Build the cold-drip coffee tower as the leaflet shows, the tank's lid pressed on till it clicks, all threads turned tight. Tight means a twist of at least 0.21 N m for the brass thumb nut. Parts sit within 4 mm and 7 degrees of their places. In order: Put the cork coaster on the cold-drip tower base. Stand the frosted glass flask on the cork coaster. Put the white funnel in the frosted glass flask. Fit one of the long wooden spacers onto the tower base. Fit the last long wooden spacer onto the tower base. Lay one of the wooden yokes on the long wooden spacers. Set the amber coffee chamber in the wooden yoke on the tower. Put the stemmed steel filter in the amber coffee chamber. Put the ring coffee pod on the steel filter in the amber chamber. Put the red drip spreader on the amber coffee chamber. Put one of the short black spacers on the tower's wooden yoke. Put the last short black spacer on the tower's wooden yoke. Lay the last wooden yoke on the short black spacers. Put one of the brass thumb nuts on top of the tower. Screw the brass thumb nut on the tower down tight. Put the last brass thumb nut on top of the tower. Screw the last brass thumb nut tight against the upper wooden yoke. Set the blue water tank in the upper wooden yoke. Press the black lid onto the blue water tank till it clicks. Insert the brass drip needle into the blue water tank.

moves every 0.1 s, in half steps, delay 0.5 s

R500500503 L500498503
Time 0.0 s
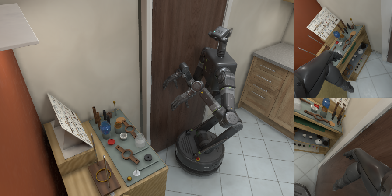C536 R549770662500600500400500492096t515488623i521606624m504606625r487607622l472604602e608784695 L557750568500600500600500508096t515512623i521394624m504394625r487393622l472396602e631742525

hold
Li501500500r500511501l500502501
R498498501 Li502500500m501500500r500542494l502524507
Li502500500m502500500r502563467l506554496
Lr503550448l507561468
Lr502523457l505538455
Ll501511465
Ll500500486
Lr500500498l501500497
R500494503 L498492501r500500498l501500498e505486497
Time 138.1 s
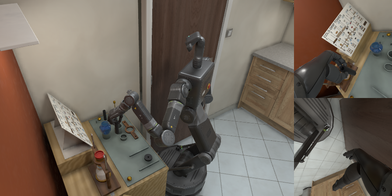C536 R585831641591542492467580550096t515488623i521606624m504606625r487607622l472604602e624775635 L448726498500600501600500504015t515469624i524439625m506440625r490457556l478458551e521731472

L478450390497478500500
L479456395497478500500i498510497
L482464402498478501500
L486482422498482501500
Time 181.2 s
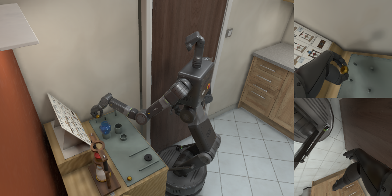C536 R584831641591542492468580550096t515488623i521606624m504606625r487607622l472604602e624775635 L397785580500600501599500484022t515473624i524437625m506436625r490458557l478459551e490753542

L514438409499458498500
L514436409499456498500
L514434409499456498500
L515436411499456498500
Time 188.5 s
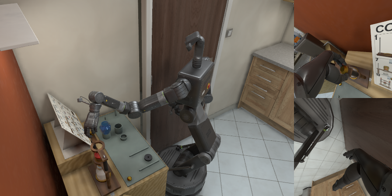C536 R584832641591542492468580550096t515488623i521606624m504606625r487607622l472604602e625774635 L412732482499600501527499596025t514473624i524434626m507433626r490459566l479461559e474731536

L500496503501624502500i499507498r500500497l500499498
L498496501500626500500l500499498
L498494501500622500500
L497494502501614502500t499483495i499506498m501506498r500499498l500499498e504420413
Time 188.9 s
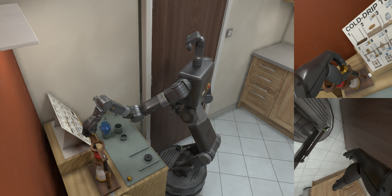C536 R585831641591542492467580550096t515488623i521606624m504606625r487607622l472604602e625774635 L413733482501600501588499547022t517472624i523435625m505434624r490460562l479461556e477735530

L498494504503596500500t498487497i499505499m500504499r500499499e511420416
L500496503502528499500t499495499i500501500m500501500l501500500
L500496503502454499500t499500500i500499500m499499500r500501501l500501501
L498498504500402500500t499501500i500499500m500499500
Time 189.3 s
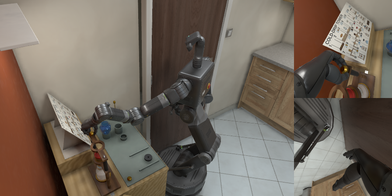C536 R585831641590542492467580550096t515488623i521606624m504606625r487607622l472604602e625774635 L413733482500600499594499467022t516472624i523436625m505435624r490460558l479460553e477728516

L501498504500382500500t500501500i500498500m500497500
L502500503502376499500
L502500503502374499500m500499500e503556566
L500500503502372499500t501500499
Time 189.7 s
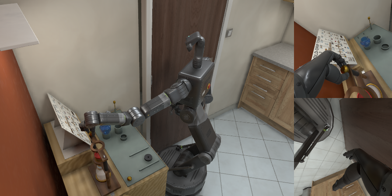C536 R585831641591542492467580550096t515488623i521606624m504606625r487607622l472604602e625774635 L413732482500600500561500421023t517473624i524435625m506435625r490459557l479459552e478717502

L498500504499372498500t500501500i500499500r500500501l501500501
L500498503499372498500t499501500m500499500r500500502l500500503
L500498503499372498500t498500500i500501500m501499501r500500506l501501504
L500498503500372500500t498494500i500504500m501504501r499500507l500501506
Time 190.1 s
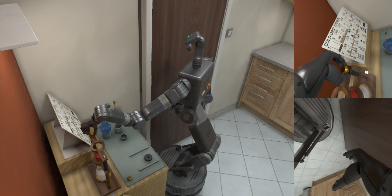C536 R585831641591542492467580550096t515488623i521606624m504606625r487607622l472604602e625774635 L413732482499600500598500478028t516476625i524433625m506432625r491460558l478460553e480732512

L500498503499372498500e463448558
L500496503497432500500t500499500i500501500m500501500e471460563
L499496506497522500500t502492498i499503499m500502498r500500499l501500499
L502498503497590500500t503485496i499506498m499506497r500500497l501500497
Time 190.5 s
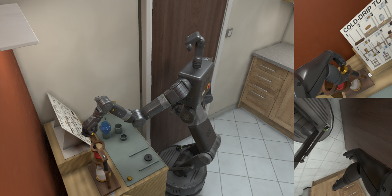C536 R585831641591542492467580550096t515488623i521606624m504606625r487607622l472604602e625775635 L413732482500600501582500558029t517476625i524432625m506432625r491460559l478460554e480738523

L503496500498618501500t502488497i499505498
L503496500498624501500t501491498i499504499m500505498r500500497l501499497
L500496500500626500500t500489497i499505499m500506498r500500497
L498496501500624500500t499487496i499506498l501499498
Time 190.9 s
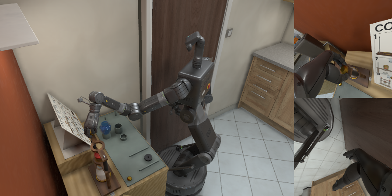C536 R585831641591542492467580550096t515488623i521606624m504606625r487607622l472604602e625774635 L412732482500600501522499597025t514474625i524434626m507433626r490460566l478461560e474731534

L498496501500626500500t499485495i499507498m500507497r500500497l500500498
L500496503501624502500m500506498l500500498
L500494503501624502500i500505499r500499497l500500498
L498494501501620502500t498483495i499506498l500499498
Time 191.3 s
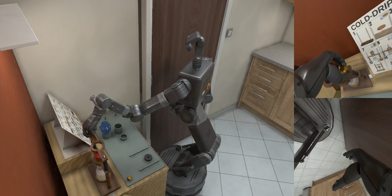C536 R585831641591542492467580550096t515488623i521606624m504606625r487607622l472604602e625775635 L413733482500600500579500561023t517472624i523435625m506434625r490460563l479461556e477736531

L498494504500614500500r500499498e506416415
L500494503500594500500r500499499l500499499e509416423
L501496502503556500500t497484496r500499499l500499499
L501496502503522500500
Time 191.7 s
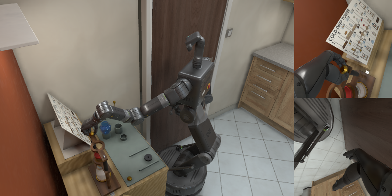C536 R585831641591542492467580550096t515488623i521606624m504606625r487607622l472604602e625775635 L413733482501600500598499483022t517473624i523436625m506435625r490460559l479460554e477731518

hold
Lt497486496i499506499m501505498r500498499
Lt497487496i500505499m501504498r500499499
L498496504499472498500t499494498i500502499m500502499
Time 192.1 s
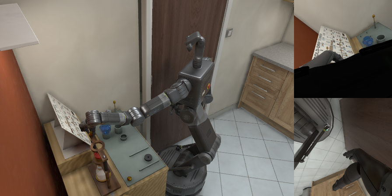C536 R585831641591542492467580550096t515488623i521606624m504606625r487607622l472604602e625774635 L413733482500600499560499420022t517473624i523436625m506436625r490459557l478459552e478717503

L498496504499434498500t501500500i500500499m499500500r500501501
L498496504499402498500t501501500i499499500m499500500
L500498503502386499500t501501500i499498500m500498500
L501500504502378499500t501501500i500498500m500497500
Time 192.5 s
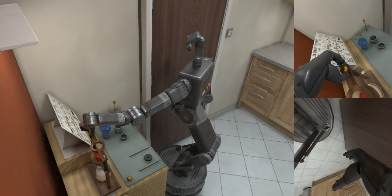C536 R585831641591542492467580550096t515488623i521606624m504606625r487607622l472604602e625774635 L413733482499600500552501414022t516472624i523435625m506435625r490458556l478458551e478714501

L501500504502374499500i500498500
L501500504500374497500t500501500i500499500e500544566
L500500503500372497500m500499500l500500501
L500500503499374498500i500499500m500499500r500501502l500501501
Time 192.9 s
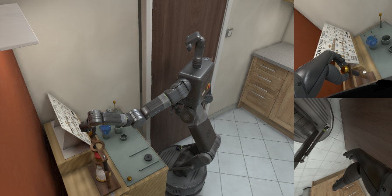C536 R585831641591542492467580550096t515488623i521606624m504606625r487607622l472604602e625774635 L412732482499600499578500438026t516475625i524434625m506434625r490458556l478458551e479724506

L500498503499374498500t499500500r500502506l501502505
L500498503499374498500t499495500i500502501m501505500r500501509l501502508
L500498503499370498500e467456550
L500498503497406500500t499495500i500504500e466452563
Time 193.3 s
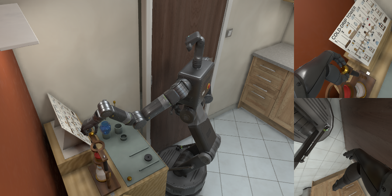C536 R585831641591542492467580550096t515488623i521606624m504606625r487607622l472604602e625774635 L413732482500600500599500514029t516476624i523432625m506432625r490458557l478458551e480736517

L499496506497492500500t501494499i500502499m500502499
L501498504497574500500t503487496i500504498m499505497r500500497l500500498e509520513
L501498502500614500500t504483495i499506498m499508496
L501496502500624500500t502485495l501500497
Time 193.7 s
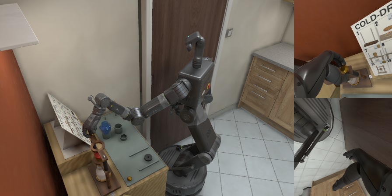C536 R585831641591542492467580550096t515488623i521606624m504606625r487607622l472604602e625775635 L413732482500600501556499583029t516475624i523432625m506432625r490460562l479461556e478736527

L498496501498624501500t501483495i499507498m500508497r500500497l501499497
L498496501498624501500t500482494
L498496504498624501500r500500497l500500498e503476424
L498496504500626500500r500500497l500500498
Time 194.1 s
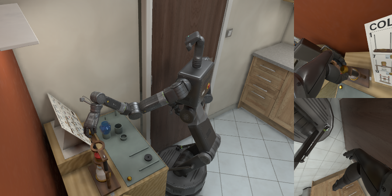C536 R584832641591542492467580550096t515488623i521606624m504606625r487607622l472604602e624774635 L413733482500600501542499591024t515472624i524434625m506434625r490459565l479461559e475733535

L500496503501626502500l500500498
L500494503503622500500t499481494r499499497l500499498
L498494504502616499500l500499498
L496494505500600500500t499485496i499506499m500506498e506414422
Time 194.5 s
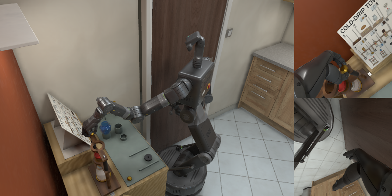C536 R585831641591542492467580550096t515488623i521606624m504606625r487607622l472604602e624774635 L413733482500600500595500531022t517472624i523435625m506435624r490459561l479460555e477735527

L499496506501534502500t499494499i500502500m500502500r500500501l500501500
L501496504503460500500t499500500i500499500m500499500r501501501l500501501
L499496506502408499500t499501500m500498500
L501498504500384497500t500501499i500498499m500498499
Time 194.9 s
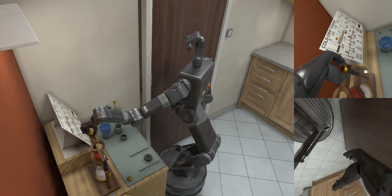C536 R585831641591542492467580550096t515488623i521606624m504606625r487607622l472604602e625774635 L413733482500600499587500450022t517472624i524435625m506435624r490459558l479460553e477726511

L501500504502376499500i500498500m500498500
L501502504502372499500i500499500
L500500503500374500500t501500500e500542566
L498500504499374498500i500501500
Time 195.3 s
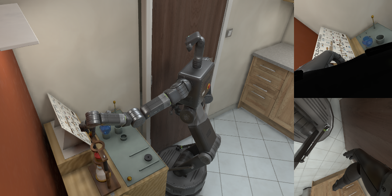C536 R585831641591542492467580550096t515488623i521606624m504606625r487607622l472604602e625774635 L413732482499600500569500427024t517474625i524434625m506435625r490459558l478460552e479721504

L498500504499372498500
L499500506499372498500
L500498503499372498500t498496501i500502501m501504501r499500508l501501507
L500498503499372498500e466452552
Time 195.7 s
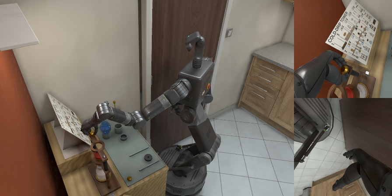C536 R585831641591542492467580550096t515488623i521606624m504606625r487607622l472604602e625774635 L413732482499600500600501498028t516475624i524432625m506433625r491460558l478460553e480735515

L500496503497424500500t499496500i500503500m501500500e470456561
L499496506497512500500t501493498m500502498r500500501l500500501
L501498504499586498500t503487496i499504498m499506497r500500497l500500498
L503498500500618500500t503487496i499505498m499509497
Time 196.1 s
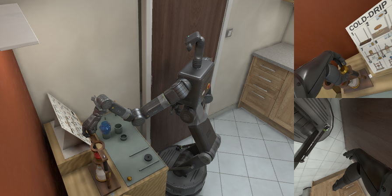C536 R585831641591542492467580550096t515488623i521606624m504606625r487607622l472604602e625775635 L413733482500600501569500572028t517475624i524433625m506433625r491460558l478460553e479738526

L503496500498624501500t502487496r500500497l501500497
L501496502498624501500t500484495i499506498m500509497r500500497
L500496503498626501500t499483495i499507498l501499497
L500496503500626500500r500500497
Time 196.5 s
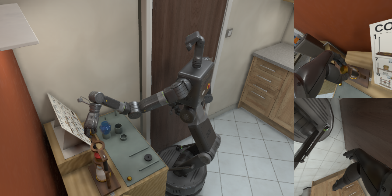C536 R584831641591542492468580550096t515488623i521606624m504606625r487607622l472604602e624774635 L412733482500600501529499596024t514473625i524435625m507433626r490460566l479461559e474732535

L500496503500624500500t499482495l500500498
L500496503502624499500r500499497l500500498
L500494503503622500500
L498494504503616500500t498483495i499506499m500507497r500499498l500499498e504416413
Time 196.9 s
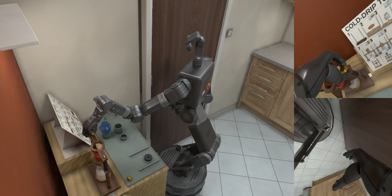C536 R585831641591542492467580550096t515488623i521606624m504606625r487607622l472604602e624774635 L413733482500600500589500546022t518472624i524435625m506435625r490460562l479461556e477736529

L498494504501590502500t498489497i499504499m500505498e510426424
L500496503500518500500t499496499i500501499m500501499r500500501l500500501
L500496503502446499500t499500500i500499500m500499500
L501498504502400499500t500501500i500499500m500499500
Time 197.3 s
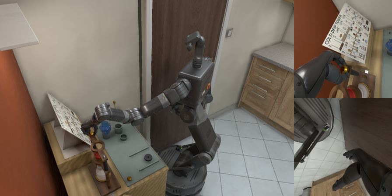C536 R585831641591542492467580550096t515488623i521606624m504606625r487607622l472604602e625774635 L413733482500600499594499465022t518472624i524436624m506435625r490460559l479460553e477728515

L501498504502382499500t500501500i500498500m500497500
L501500504500376500500t501501500i500498500m500497500
L501500504500374500500i500499500e503554569
L500500503500374497500t501501499
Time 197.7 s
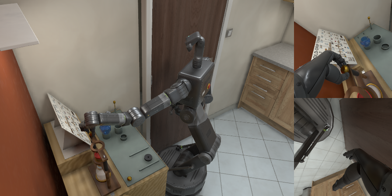C536 R585831641591542492467580550096t515488623i521606624m504606625r487607622l472604602e625774635 L413733482500600499561500421023t518473624i524435625m506435625r490459557l479460552e478718502

L498500504500372497500t500501499m500499500r500501501l500501501
L498500504499372498500t499500500i500499500r500501504l500501503
L501500504499372498500t497500500m500501500r500500507l501501506
L500498503499374498500t498496500i500503500m500504500
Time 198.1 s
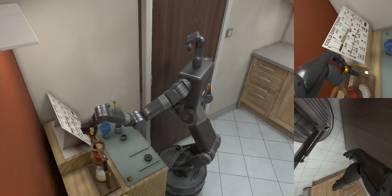C536 R585831641591542492467580550096t515488623i521606624m504606625r487607622l472604602e625774635 L413732482499600500598501481028t517476625i524433625m506432625r490459559l478460553e480733512

L500498503499374498500t498495500e463448558
L500496503497438500500m500504500e473462561
L499496506497530500500t500496499i499500500m500501499
L501498504497598500500t502490497i499503499m500505498r500500498l500499498
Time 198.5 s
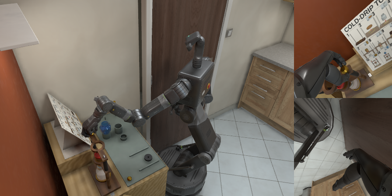C536 R585831641591542492467580550096t515488623i521606624m504606625r487607622l472604602e625774635 L413733482500600501580500560030t517476624i524432625m506431625r490460560l478461554e480738524

L501498502498622501500t502485495i499506498m500508496r500500497l500500497
L501496502498624501500t502484496i499507498m500509497
L501496502500624500500t501483495i499507498r500500497l501500497
L500496503500626500500r500500497
